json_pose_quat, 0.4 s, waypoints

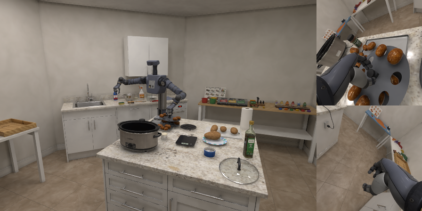R 520 -291 288, 0 -1 -100, 97 26 0, 22, tips 15 21 124, 15 73 126, 7 43 74, -10 40 66, -21 39 59. L 408 612 129, -1 1 -100, -92 39 1, 32, tips 16 -23 125, 23 -70 125, 6 -70 126, -10 -41 64, -21 -38 58. Base. Camera 1972 1982 715, -69 -69 -22, -71 71 0
{"right": {"position": [0.520, -0.291, 0.288], "rotation": [0.002, 0.609, 0.793, -0.003], "gripper": 0.022, "thumb": [0.015, 0.021, 0.124], "index": [0.015, 0.073, 0.126], "middle": [0.007, 0.043, 0.074], "ring": [-0.010, 0.040, 0.066], "little": [-0.021, 0.039, 0.059]}, "left": {"position": [0.408, 0.612, 0.129], "rotation": [0.002, 0.551, -0.834, -0.006], "gripper": 0.032, "thumb": [0.016, -0.023, 0.125], "index": [0.023, -0.070, 0.125], "middle": [0.006, -0.070, 0.126], "ring": [-0.010, -0.041, 0.064], "little": [-0.021, -0.038, 0.058]}, "base": [0.000, 0.000, 0.000]}

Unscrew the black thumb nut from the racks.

{"right": {"position": [0.520, -0.291, 0.289], "rotation": [0.001, 0.605, 0.797, -0.001], "middle": [0.007, 0.043, 0.075], "little": [-0.022, 0.039, 0.059]}, "left": {"position": [0.409, 0.613, 0.129], "rotation": [0.000, 0.231, -0.973, -0.002], "gripper": 0.019, "thumb": [0.015, -0.032, 0.125], "index": [0.023, -0.062, 0.126], "middle": [0.006, -0.061, 0.126], "ring": [-0.010, -0.041, 0.065], "little": [-0.021, -0.039, 0.059]}}
